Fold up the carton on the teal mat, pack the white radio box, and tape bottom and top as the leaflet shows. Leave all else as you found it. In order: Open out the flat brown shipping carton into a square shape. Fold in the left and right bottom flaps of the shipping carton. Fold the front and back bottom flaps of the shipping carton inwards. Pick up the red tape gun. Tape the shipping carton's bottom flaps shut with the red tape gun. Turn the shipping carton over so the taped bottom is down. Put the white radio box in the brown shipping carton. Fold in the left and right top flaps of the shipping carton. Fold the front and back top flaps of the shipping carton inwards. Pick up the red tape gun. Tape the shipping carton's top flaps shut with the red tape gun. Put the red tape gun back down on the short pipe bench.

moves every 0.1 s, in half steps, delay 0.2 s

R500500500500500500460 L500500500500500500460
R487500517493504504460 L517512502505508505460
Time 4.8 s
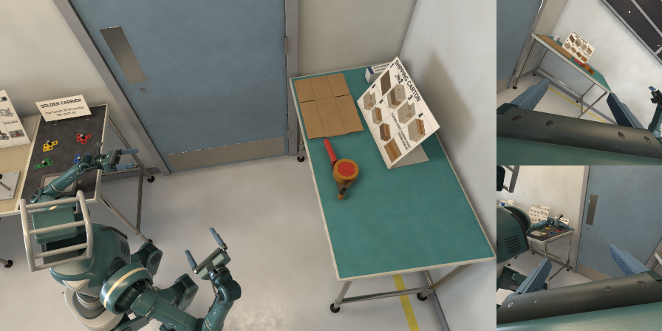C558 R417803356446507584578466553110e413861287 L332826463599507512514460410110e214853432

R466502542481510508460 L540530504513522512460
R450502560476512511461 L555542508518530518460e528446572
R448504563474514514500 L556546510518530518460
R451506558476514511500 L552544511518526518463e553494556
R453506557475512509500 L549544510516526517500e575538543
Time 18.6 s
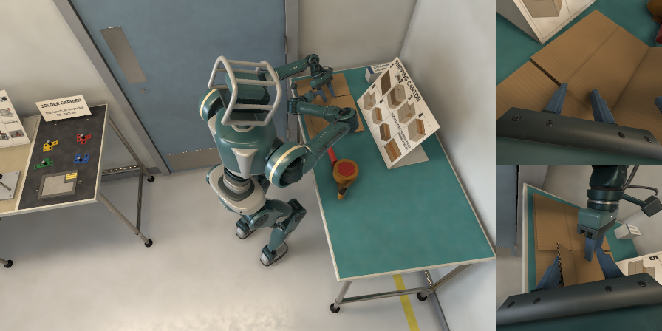C558 R535856554547555569571430508061e561795470 L562865562540574445419501442044e472823562

hold
R500502502498500500460
R500502502498500500460
R500500502500500500460
R502500502500500500460
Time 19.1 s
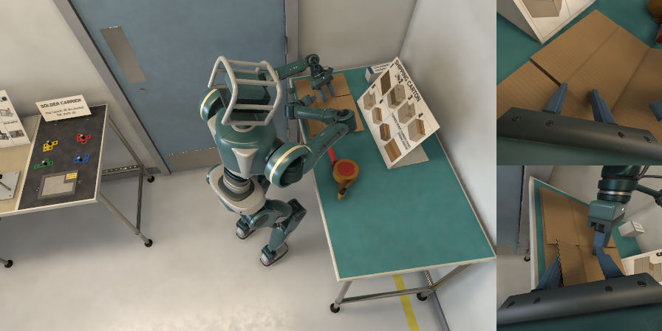C558 R534858554547556569571430509057e560796471 L562865562540574445419501442044e472823562

R504502501500500500460
R504502501500500500465
hold
hold
hold
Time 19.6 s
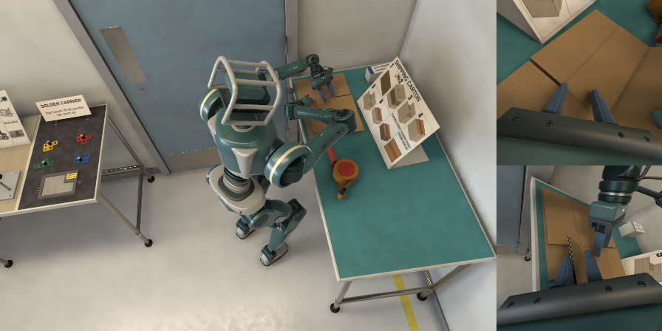C558 R534857554546555569571430509008e560796471 L562865562540574445419501442044e472823562

hold
hold
hold
L496482499
R505496503 L496438499
R502470502502502498500 L500396500
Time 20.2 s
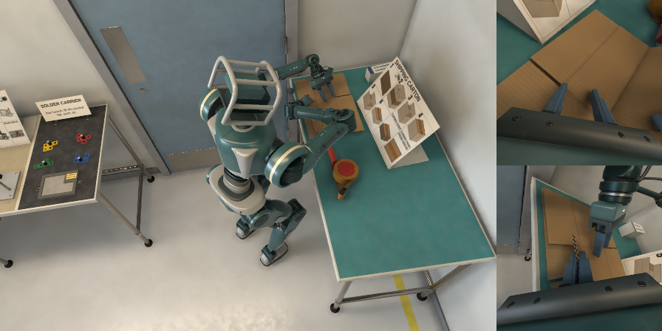C558 R534857554547555569570430509003e560795471 L561864562539575446419500442044e471823562

R498440498501500496500 L498386502
R495424497501500494500 L498386502
R493422495500500492500e496448501 L500396500
R482420482502500491500e496448499 L500436500
R468418464e495444495 L500476500
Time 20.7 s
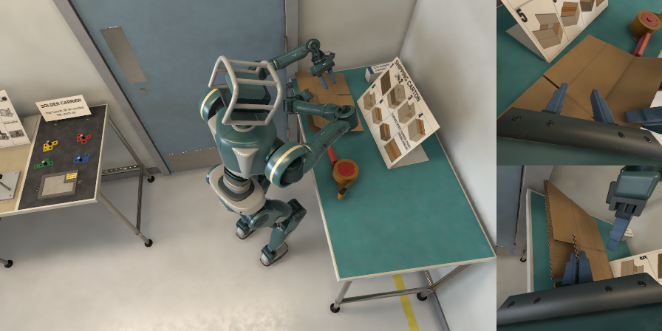C558 R534843553550553569567426508003e561787470 L561836562539575447419500442044e471812567

R452420441501500496500e496450493
R445428428e495456495
R462456449
R486484483
hold
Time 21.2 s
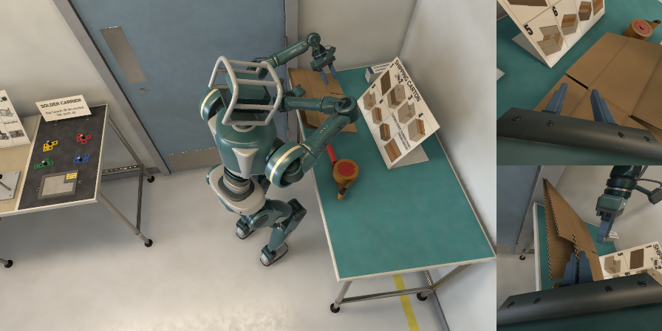C558 R523824540551551569565424508003e560775469 L561833562539575446419500442044e471810567

hold
hold
R500492500e500490500 L500492500e500496500
R500476500e500476500 L500478500e500480500
R500460500e502462498 L500460498e500464500
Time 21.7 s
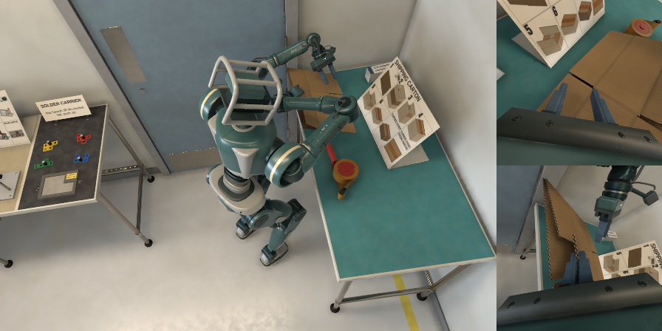C558 R523824540551551569565424507003e559774469 L561833562538575446419500442044e471810567

R500448500e502454498 L500448498e502454500
R500450500e502454498 L500450500e500454500
R500458500e500458500 L500458500e500458500
R500460500e500458500 L500462500e500462500
R500462500e500460500 L500462500e500462500
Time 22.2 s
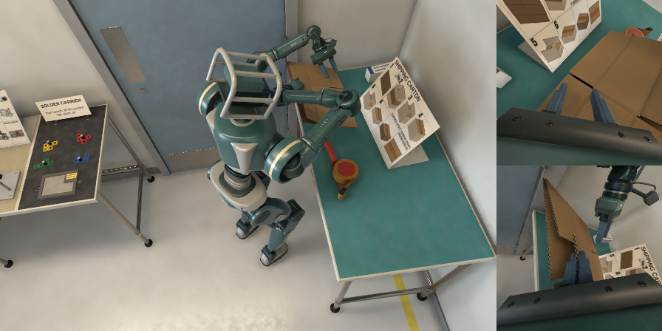C558 R523812540551551569565424507003e559763469 L561821562538575446419500442044e472799567

R500464500e500462500 L500462500e500462500
R500464500e500464500 L500464500e500464500
R500468500e500466500 L500470500e500468500
R500478500e500472502 L500480500e498474498
hold
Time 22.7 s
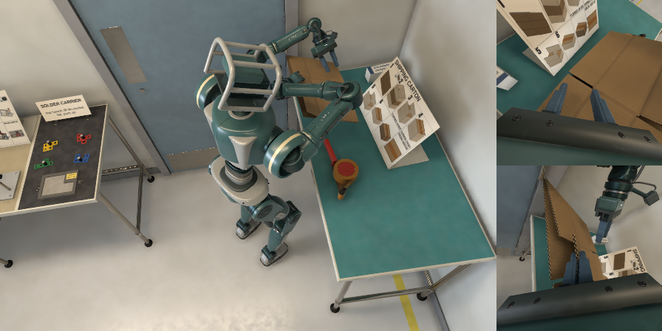C558 R523802540551551569565424507003e559753469 L561811562538575446419500442044e472789567

hold
hold
hold
hold
B499499499
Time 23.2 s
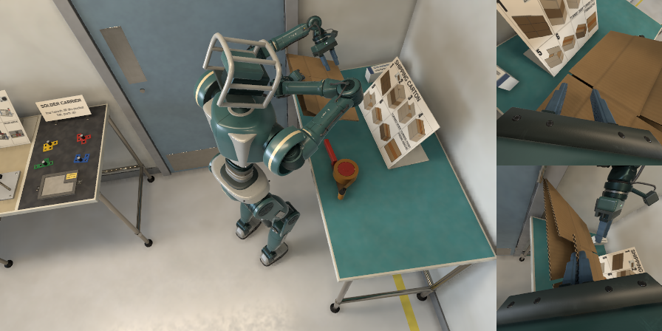C558 R523801540551551569565424508003e559752469 L561810562538575446419500442044e471788567

B498497497
L500500500 B495493493
B493488488
B490484484
B488481480
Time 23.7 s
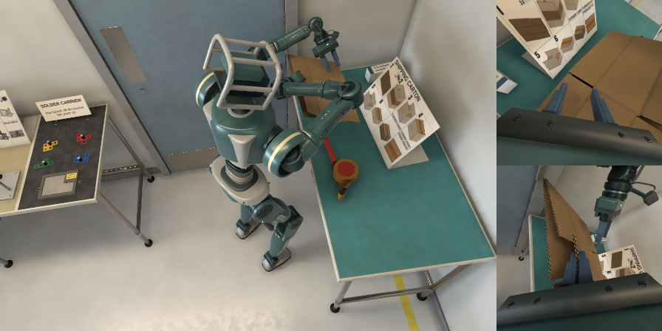C558 R526801534553551568565424506003e560752464 L564810556537575445417500444044e474788564

B485478477
B483475474
B482472471
B480469468
B478467466
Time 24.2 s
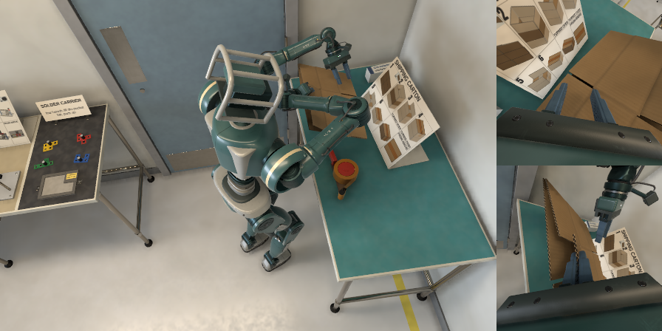C558 R534801515558551563565424500003e562752440 L574810533532575442413500451044e485788547

B477465464
B476464463
B475462461
R500500498 B475462460
B474462460
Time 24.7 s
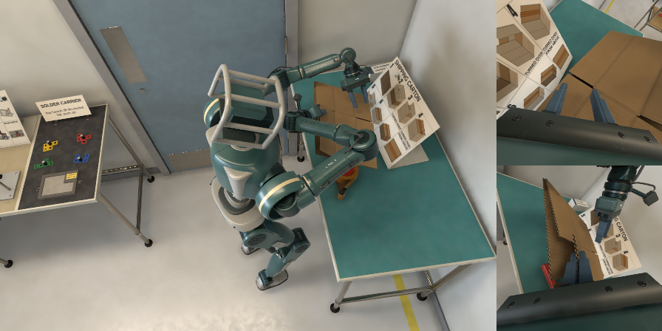C558 R543801481566551555565424492003e561752404 L586810494524575439407500463044e500788520

B474462460
B475462461
B475463461
B476464463
B477466464
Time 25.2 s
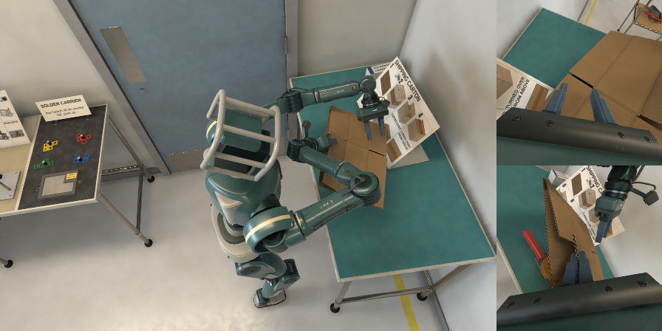C558 R549802440574551544563424481003e555752365 L593810446514575436402500479044e511788489

B479468467
B480470469
B482472472
B484475474
B487479478
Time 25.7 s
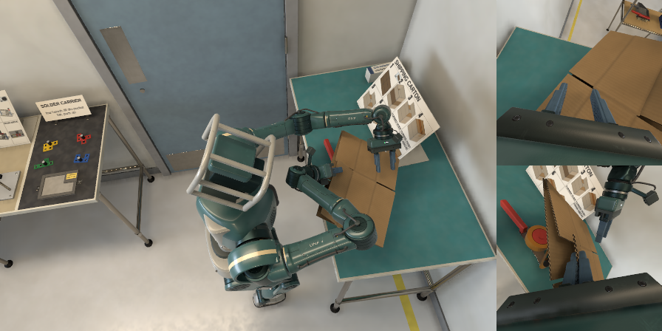C558 R548801413579551535560424475003e545752333 L593810413507575434401500489044e517788462

B489482481
B491486485
B493490489
B496494494
hold
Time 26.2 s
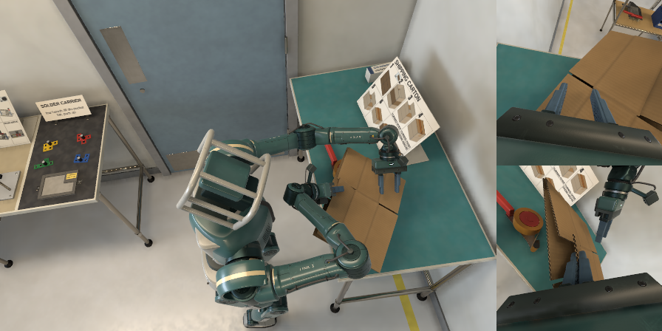C558 R547801396581551530558424471003e539752317 L591810393503575434400500496044e519788448

hold
hold
hold
hold
R515526466499488504500
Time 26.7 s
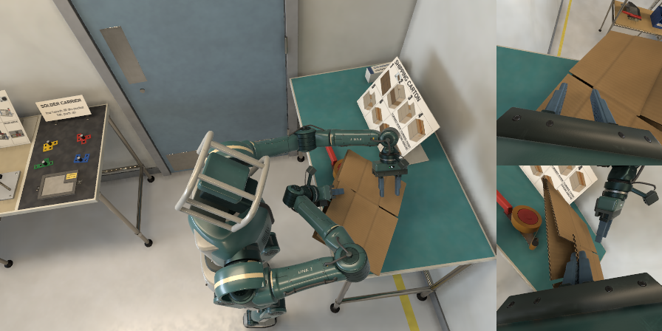C558 R547801396581551530558424471003e539752316 L591810393503575434400500496044e519788447

R528554432500474508500 L498506500500498500460
R534568413501466512500 L483536498498488500460
R528568414499466513500e485524346 L464566496496478499460
R523566417499464513500e466520344 L455584502496474499465
R523564417499462513500e449536350 L453584502494472499500
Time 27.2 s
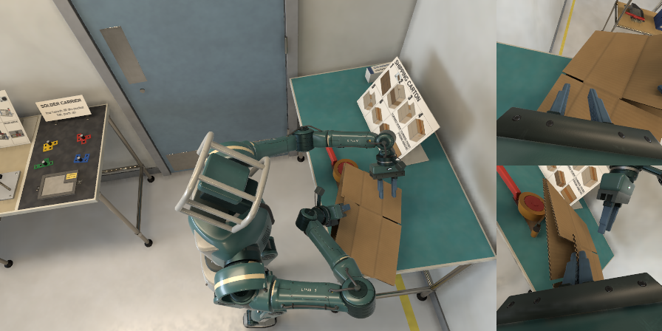C558 R553816378565557549571430488003e538757287 L586820393510574433401501485021e514796452

R526564412501464506500e434560357 L454584496494472499500
R528562414503470495500e428572377 L456582497496476499500
R526552425503478487500e426580404 L471558500498486498500
R525544435502484481500e422594423 L485536499498494500500
R522538442502488479500e423588439 L493528497
